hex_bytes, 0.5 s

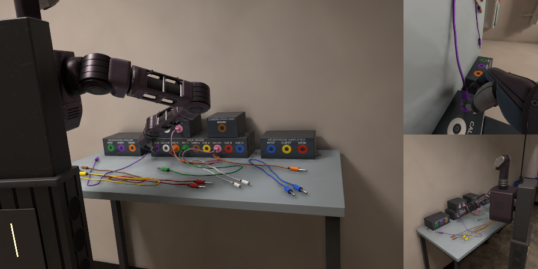R -240 317 1402, 27 64 72, -94 0 35, 9, tips 13 24 105, 13 54 105, 5 37 58, -9 34 53, -19 33 47. Base. Camera 363, -2 19 98, 100 8 0

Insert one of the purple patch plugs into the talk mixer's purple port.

8327F97E4814802814E3D7F47FE8008008008008017FD82A8007FE8128047FC817800800800
